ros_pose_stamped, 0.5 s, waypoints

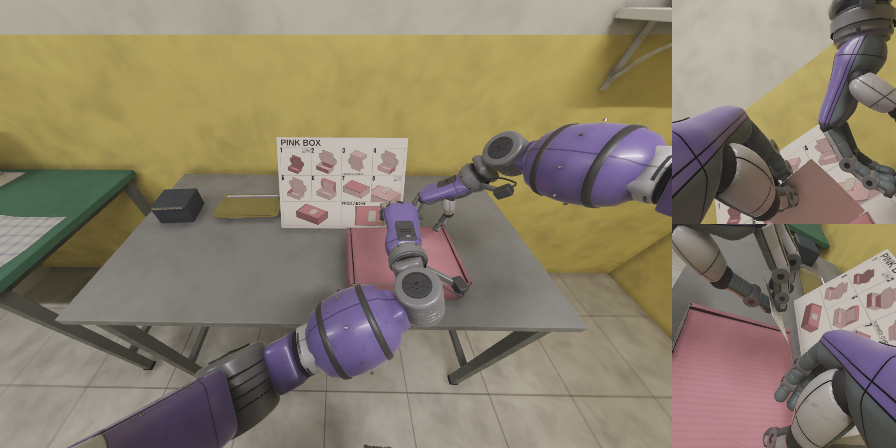R 546 -238 169, -9 -3 -100, 41 91 -7, 26, tips 15 27 125, 21 68 125, 4 68 125, -13 68 122. L 518 -138 217, 76 2 -64, -64 -1 -76, 0, tips 15 -41 124, 21 -53 125, 4 -51 125, -13 -51 120. Base. Head 0 45. Camera 138 -2 581, 71 0 -71, 0 -100 0
right_pose: {position: {x: 0.5463, y: -0.2376, z: 0.1695}, orientation: {x: -0.211, y: -0.976, z: 0.026, w: 0.042}}
right_gripper: {position: 0.0262}
right_thumb: {thumb_x: 0.0150, thumb_y: 0.0265, thumb_z: 0.1247}
right_index: {index_x: 0.0207, index_y: 0.0678, index_z: 0.1253}
right_middle: {middle_x: 0.0041, middle_y: 0.0678, middle_z: 0.1255}
right_ring: {ring_x: -0.0126, ring_y: 0.0683, ring_z: 0.1219}
left_pose: {position: {x: 0.5179, y: -0.1381, z: 0.2166}, orientation: {x: -0.648, y: 0.634, z: -0.294, w: 0.302}}
left_gripper: {position: 0.0000}
left_thumb: {thumb_x: 0.0153, thumb_y: -0.0412, thumb_z: 0.1238}
left_index: {index_x: 0.0209, index_y: -0.0529, index_z: 0.1249}
left_middle: {middle_x: 0.0043, middle_y: -0.0514, middle_z: 0.1247}
left_ring: {ring_x: -0.0127, ring_y: -0.0507, ring_z: 0.1204}
base: {forward: 0.0000, left: 0.0000, turn_left: 0.000}
head: {pan: -0.002, tilt: 0.784}

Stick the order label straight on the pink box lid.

right_pose: {position: {x: 0.5463, y: -0.2363, z: 0.1698}, orientation: {x: -0.212, y: -0.976, z: 0.026, w: 0.041}}
right_gripper: {position: 0.0259}
right_thumb: {thumb_x: 0.0150, thumb_y: 0.0261, thumb_z: 0.1242}
right_index: {index_x: 0.0207, index_y: 0.0677, index_z: 0.1256}
right_middle: {middle_x: 0.0036, middle_y: 0.0670, middle_z: 0.1254}
right_ring: {ring_x: -0.0126, ring_y: 0.0681, ring_z: 0.1219}
left_pose: {position: {x: 0.5180, y: -0.1368, z: 0.2167}, orientation: {x: -0.648, y: 0.634, z: -0.295, w: 0.302}}
left_thumb: {thumb_x: 0.0163, thumb_y: -0.0513, thumb_z: 0.1204}
left_index: {index_x: 0.0205, index_y: -0.0460, index_z: 0.1221}
left_middle: {middle_x: 0.0041, middle_y: -0.0466, middle_z: 0.1222}
left_ring: {ring_x: -0.0122, ring_y: -0.0499, ring_z: 0.1203}
base: {forward: -0.0007, left: -0.0600, turn_left: 0.000}
